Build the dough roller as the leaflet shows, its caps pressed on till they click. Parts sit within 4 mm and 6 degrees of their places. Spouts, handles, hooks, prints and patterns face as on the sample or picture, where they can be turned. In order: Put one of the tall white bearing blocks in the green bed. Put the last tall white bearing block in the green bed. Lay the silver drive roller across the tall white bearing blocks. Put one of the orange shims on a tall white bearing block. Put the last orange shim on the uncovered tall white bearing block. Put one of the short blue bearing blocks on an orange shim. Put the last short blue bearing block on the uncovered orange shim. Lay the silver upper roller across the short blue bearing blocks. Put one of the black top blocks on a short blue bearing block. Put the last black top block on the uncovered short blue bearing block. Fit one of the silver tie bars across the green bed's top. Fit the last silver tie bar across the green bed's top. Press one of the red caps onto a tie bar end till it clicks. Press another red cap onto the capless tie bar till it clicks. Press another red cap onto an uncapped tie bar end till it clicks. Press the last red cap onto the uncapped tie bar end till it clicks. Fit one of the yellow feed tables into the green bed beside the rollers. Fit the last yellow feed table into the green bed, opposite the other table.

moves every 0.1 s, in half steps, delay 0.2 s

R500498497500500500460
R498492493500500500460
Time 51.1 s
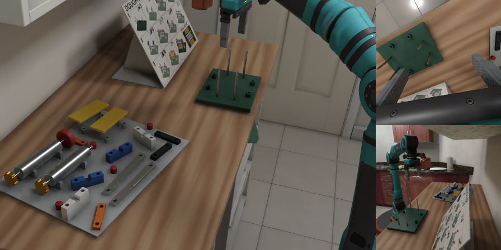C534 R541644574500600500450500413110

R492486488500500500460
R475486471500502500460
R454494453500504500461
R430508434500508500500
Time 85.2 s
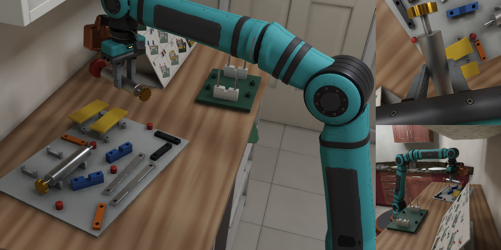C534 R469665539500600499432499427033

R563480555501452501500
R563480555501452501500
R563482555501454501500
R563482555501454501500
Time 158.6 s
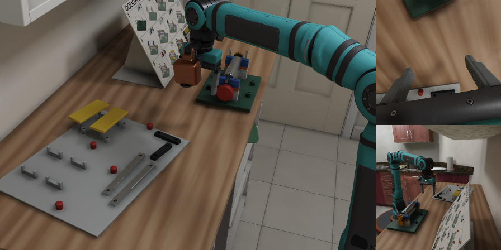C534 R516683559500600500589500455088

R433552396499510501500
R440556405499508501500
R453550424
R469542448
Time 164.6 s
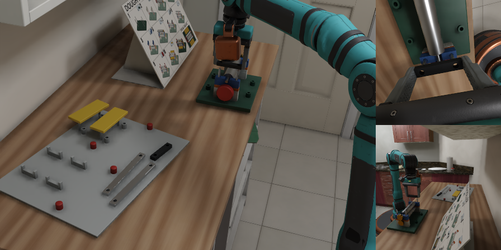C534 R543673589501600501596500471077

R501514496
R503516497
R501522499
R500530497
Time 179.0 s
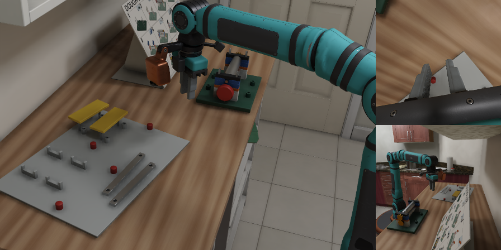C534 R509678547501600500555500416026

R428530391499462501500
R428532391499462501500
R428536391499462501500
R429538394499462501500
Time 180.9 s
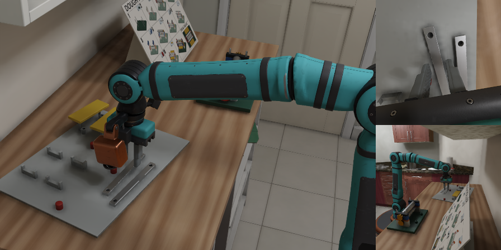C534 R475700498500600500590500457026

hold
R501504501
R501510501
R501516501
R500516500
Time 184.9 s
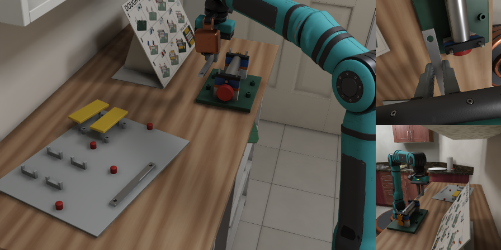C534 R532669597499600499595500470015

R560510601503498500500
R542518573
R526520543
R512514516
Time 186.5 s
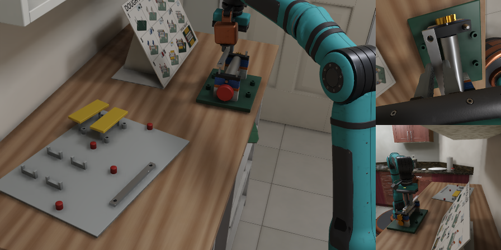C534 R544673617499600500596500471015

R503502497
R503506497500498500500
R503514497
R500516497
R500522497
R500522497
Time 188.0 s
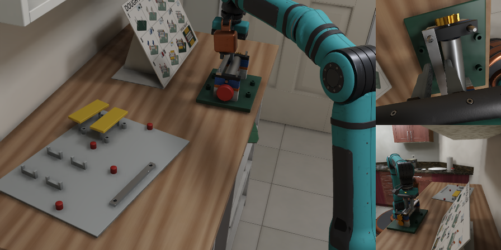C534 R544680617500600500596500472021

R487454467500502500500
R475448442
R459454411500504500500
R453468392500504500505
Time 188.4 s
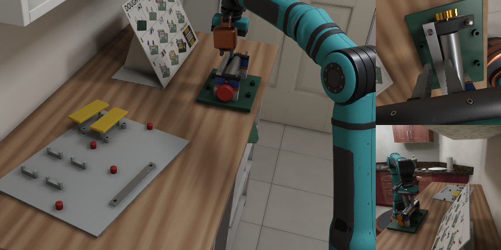C534 R542674613500600500596500471021

R445484379500506500500
R445494377500506500500
R443502378500506500500
R443506378500506500500
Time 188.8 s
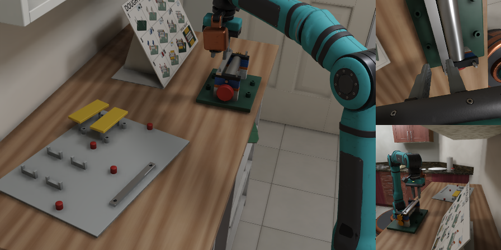C534 R534671596500600500595500468026

R443510378
R443514378499506501500
R445516377499506501500
R445520379499506501500
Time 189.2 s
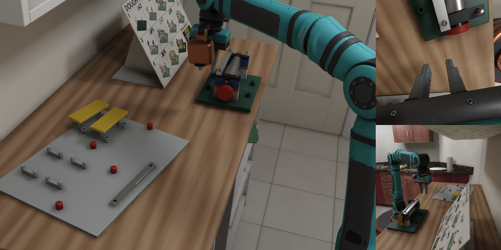C534 R524672576500600501594500465026

R445522379499506501500
R445524379499506501500
R445524379499506501500
R445526379500506500500
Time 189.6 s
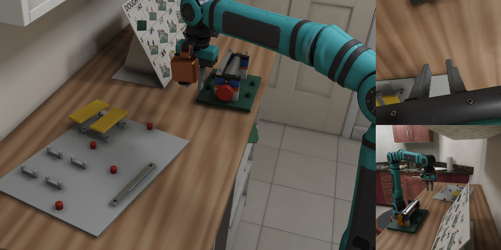C534 R513677553500600500592500461026

R445528379500506500500
R445530382
R445532382499506501500
R446532384499506501500
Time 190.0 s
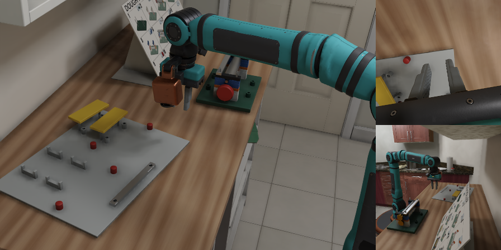C534 R503682532501600501591500458026

R446534381499506501500
R446536384499506501500
R446540384
R447542386499506501500
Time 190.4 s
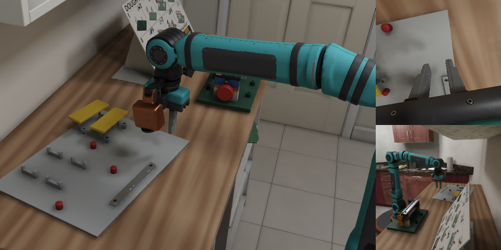C534 R494688512500600501589500455026

R450542395
R456542406
R467536432
R481528456
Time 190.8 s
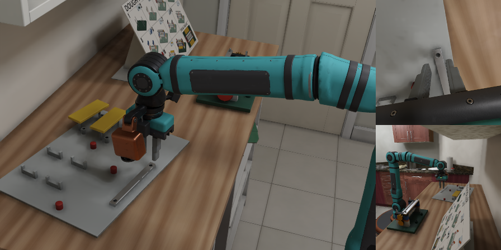C534 R485696494500600501588500452026

R491516481
hold
hold
hold
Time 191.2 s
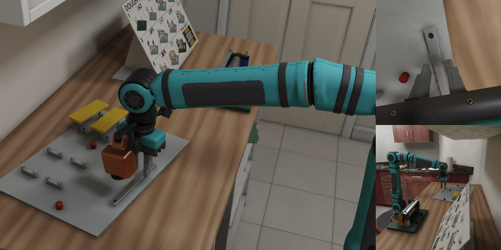C534 R482700488500600501588500452026

hold
hold
hold
R503498503
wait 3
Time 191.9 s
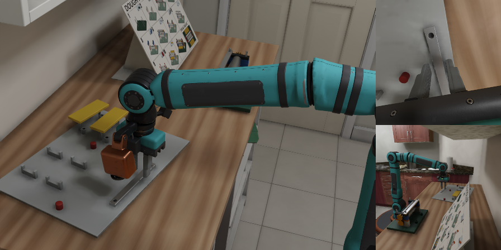C534 R482700488500600500588500452026

hold
R503504500500502500500
R503510500
R503516500
R503514500
R503512500
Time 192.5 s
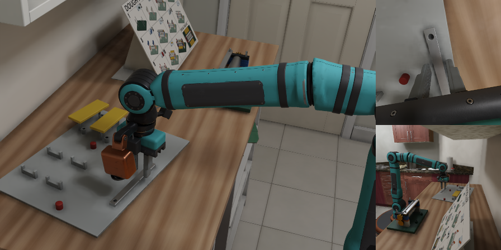C534 R482701488500600500587500452026

R500508500
R500506500
R500504500500500500474
hold
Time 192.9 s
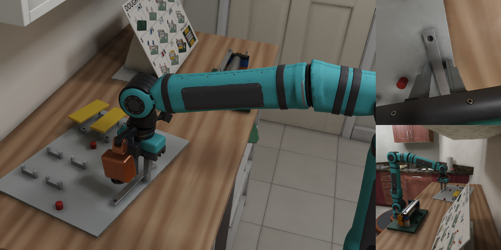C534 R482703488500600500587500451026

R503498500
hold
hold
hold
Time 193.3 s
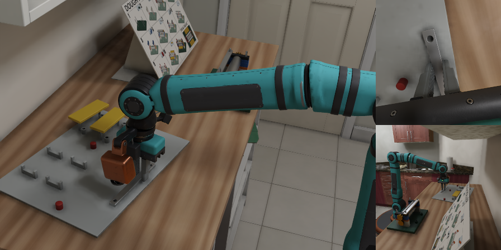C534 R482704488500600500587500451015

hold
R504486501
R506476505
R517456523
R529446545500498500500
R546438574
R558438594500496500500
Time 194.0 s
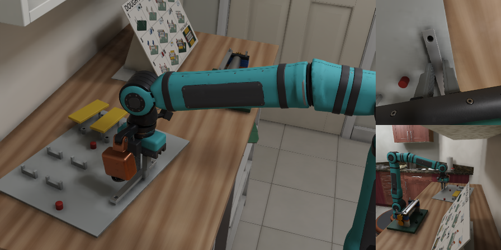C534 R483701489500600500587500452015

R566442606500494500500
R567448610
R569454611501494499500
R570458613503494500500
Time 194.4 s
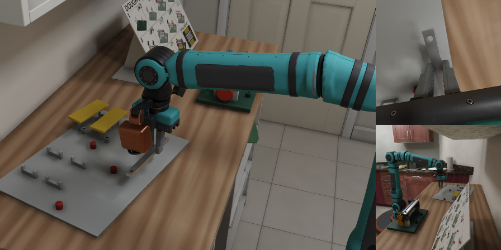C534 R491691504500600499589500453015

R572460614503494500500
R570460616503494500500
R570464616501494499500
R570466616501494499500
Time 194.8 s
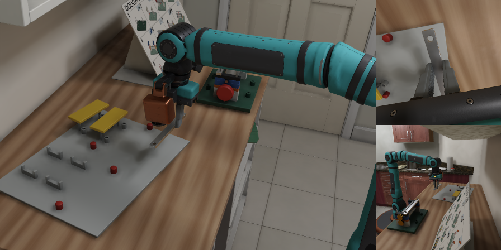C534 R505683526499600500590501457015

R570468616501494499500
R570470616501494499500
R570472616501494499500
R570474616501494499500
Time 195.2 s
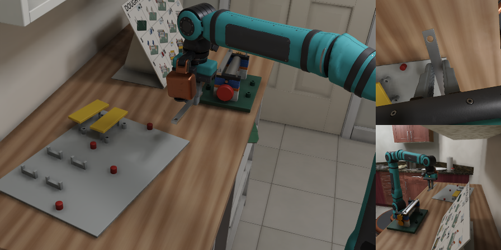C534 R515678543499600500592500460015

R572474617501494499500
R572476617501494499500
R572480617501494499500
R572482617501494499500
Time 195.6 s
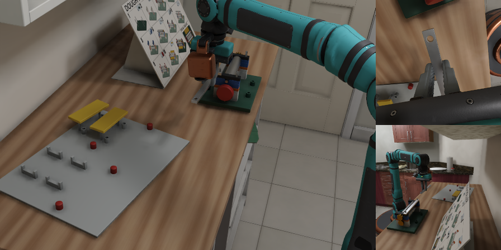C534 R529673566500600500593500464015

R572484617501494499500
R572486617500494500500
R572490617500494500500
R570494616
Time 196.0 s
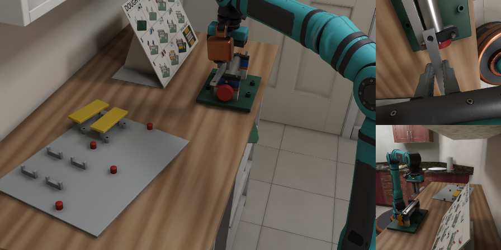C534 R540670583500600500594500467015

R566502609501496499500
R558510596
R543518569
R526520540503498500500
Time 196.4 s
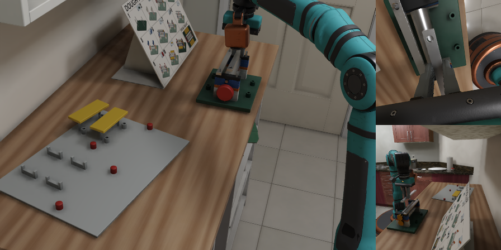C534 R552669603500600499595500470015

R512516516
hold
hold
hold
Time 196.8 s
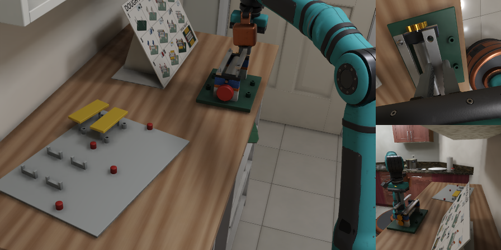C534 R558673613500600500596500471015

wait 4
R500496494
hold
hold
hold
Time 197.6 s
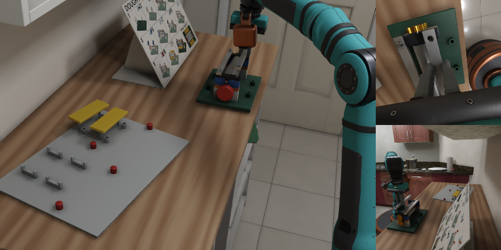C534 R558673613500600500596500471015

hold
R500502497
R500508497
R501514496
R501518496
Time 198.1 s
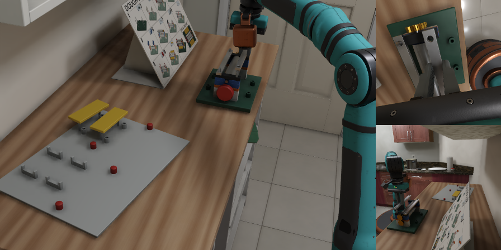C534 R557674613500600500596500471015

R501520496
R500522497
R501520499
R501514499500500500510
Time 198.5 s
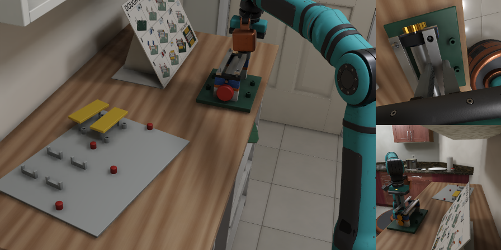C534 R557678613500600500596500471015

R503506497500500500506
hold
R500498497
hold
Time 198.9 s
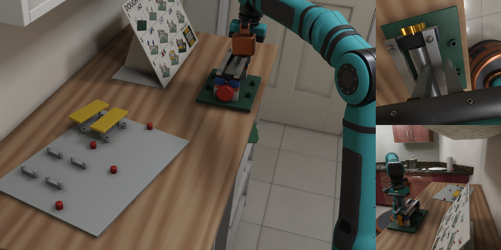C534 R558680613500600500596500471021

hold
R498484496
R495468490
R476448473
R455438454
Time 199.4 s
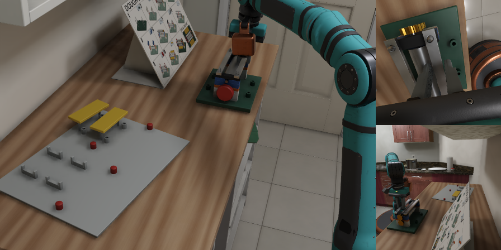C534 R557679613500600500596500471021

R429446430
R412462412500498500505
R402484403
R399498400
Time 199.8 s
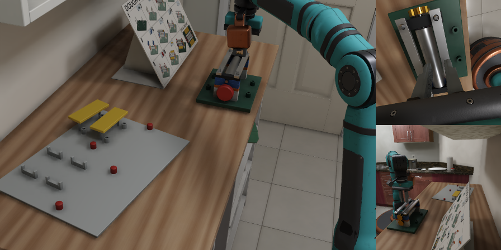C534 R551671607500600500596500471021

R401510401
R399516403
R401522401499498501500
R401526401
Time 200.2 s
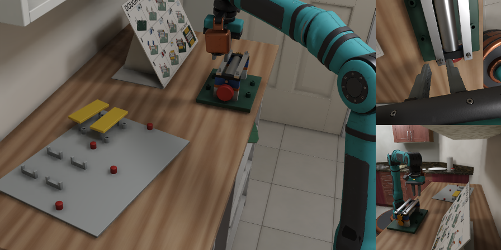C534 R534670591501600500596500472026

R402534403
R401538404
R402544405499498501500
R404546407
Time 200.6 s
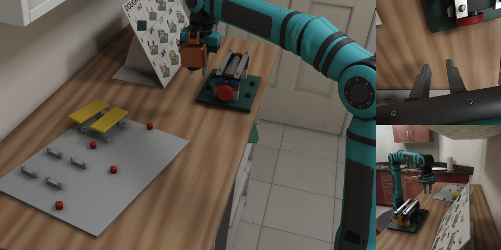C534 R514675572501600500596500473026

R406552407
R408556411501498501500
R417564419
R429566430
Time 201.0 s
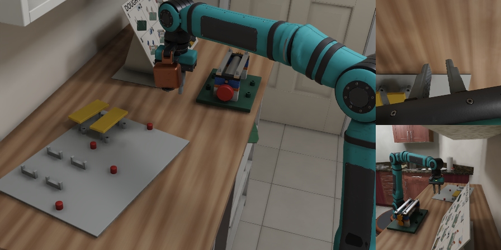C534 R499683558500600500596500473026

R451560450
R472546472
R490526488
hold
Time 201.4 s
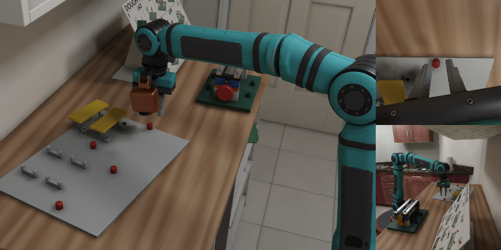C534 R486695545501600501597500474026

hold
hold
hold
hold
R503498500
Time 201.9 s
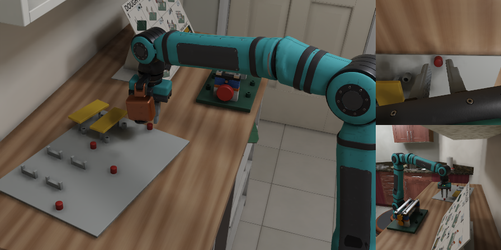C534 R485698545500600501597500474026

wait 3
R501506499
R500516500
R500524500
R501524499
R501518499
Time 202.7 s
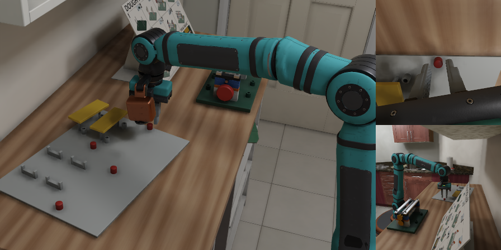C534 R485699545500600501597500474026

R501512499
R501508499
R501506499500500500474
R501500499
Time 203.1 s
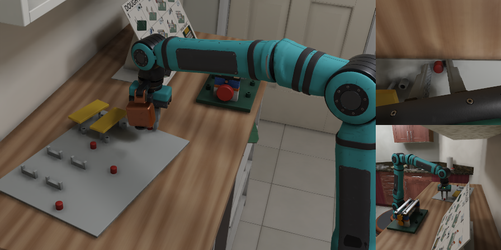C534 R485703545500600501597500474026

hold
hold
hold
hold
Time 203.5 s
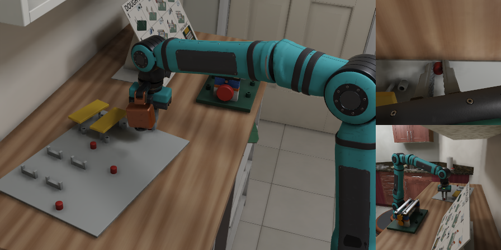C534 R485703545500600501597500474015

hold
R503488500
R506476503
R516454512
R529436524
R550424543
R568420559
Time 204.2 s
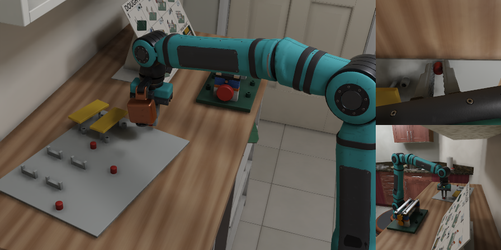C534 R486699546500600500597500474015

R581426571500502500500
R587432577
R592440581
R593446582501502499500
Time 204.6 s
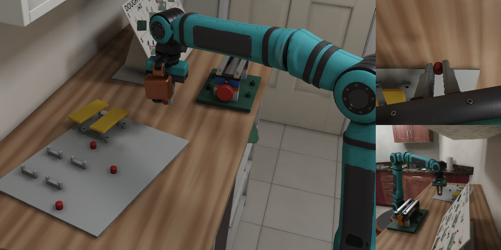C534 R499685558499600500596501474015

R594450583
R594456583501504499500
R596460585
R596466585
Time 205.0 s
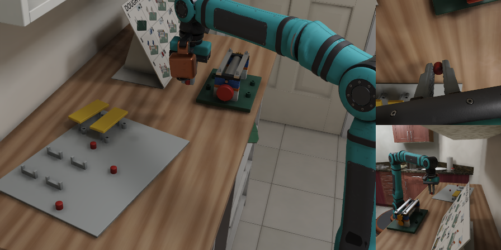C534 R513677571500600500596500473015

R592474581
R583484573501502499500
R560496552
R540506531
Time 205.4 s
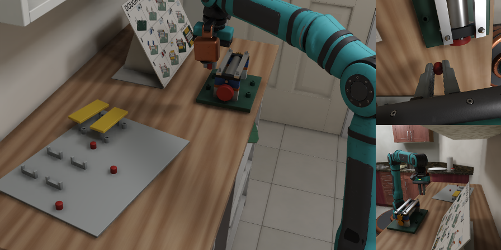C534 R531672587499600500596500471015

R519506512
R510504504
hold
R501498499
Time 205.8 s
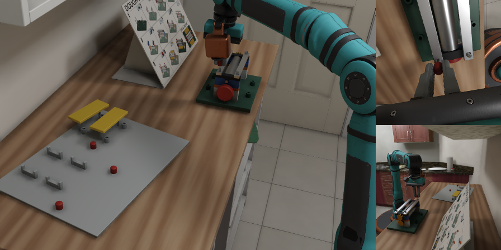C534 R536673591500600500596500471015

hold
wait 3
R500498494
hold
hold
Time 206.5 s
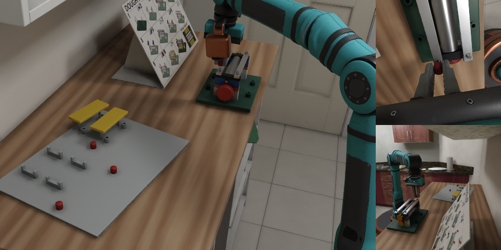C534 R536673591500600500596500471015

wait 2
R501502499
R501508499
R501516499
R500518497
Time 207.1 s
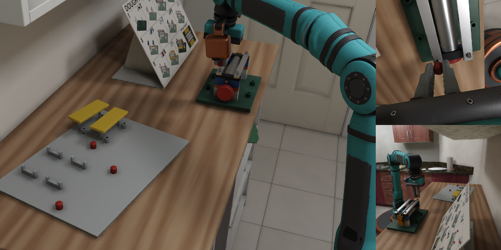C534 R536673591500600500596500471015

R501516496
R501514496
R501518496
R500522497
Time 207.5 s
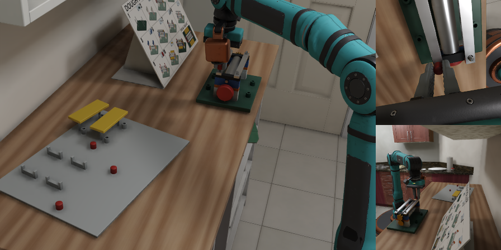C534 R536677591500600500596500471015

R500530497
R501536499
R501538499
hold
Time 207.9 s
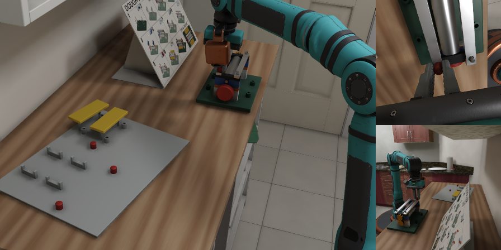C534 R536677591500600502596501471015

hold
R501516499
R501496496
R501492496
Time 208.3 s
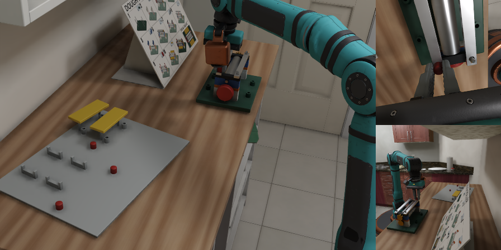C534 R536678591499600502596501471015

R501490496
hold
hold
R503492497500500500510
